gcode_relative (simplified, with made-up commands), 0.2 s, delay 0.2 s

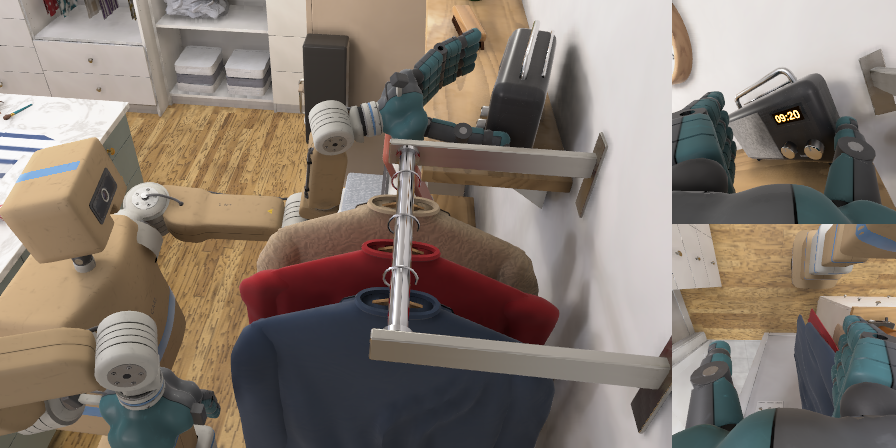R 289 -340 1436, 0 0 -100, 0 100 0, 156, tips 0 -96 181, 43 93 184, 14 93 184, -14 93 184, -43 93 184. L 727 213 1768, 95 25 17, 30 -85 -44, 156, tips 0 94 182, 43 -93 183, 14 -93 183, -14 -93 183, -43 -93 183. Camera 591 -743 2295, -9 74 -66, 99 12 0

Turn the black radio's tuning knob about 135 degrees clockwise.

T1 G91 G1 X0.2 Y0.6 Z0.1
T2 G91 G1 X-8.2 Y-4.5 Z-0.2 A0.5 B0.2 C-0.2 S153.7
T2 M100 (thumb) 0.0 3.4 -1.1
T2 M100 (index) 0.0 9.4 0.1
T2 M100 (middle) 0.0 9.4 0.1
T2 M100 (ring) 0.0 9.4 0.1
T2 M100 (little) 0.0 9.4 0.1
